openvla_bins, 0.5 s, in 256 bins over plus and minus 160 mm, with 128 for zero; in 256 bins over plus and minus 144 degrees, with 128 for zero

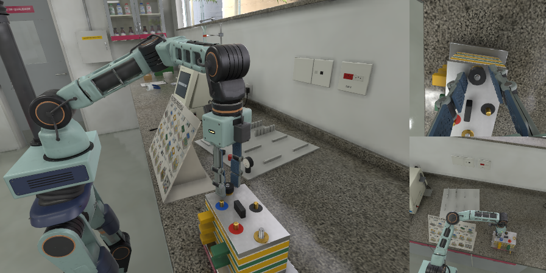R 57 113 547, 5 91 42, 73 -32 60, 42. Base. Camera 498, -7 -91 -41

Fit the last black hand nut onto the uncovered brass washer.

126 105 122 127 123 126 77 128 128 128
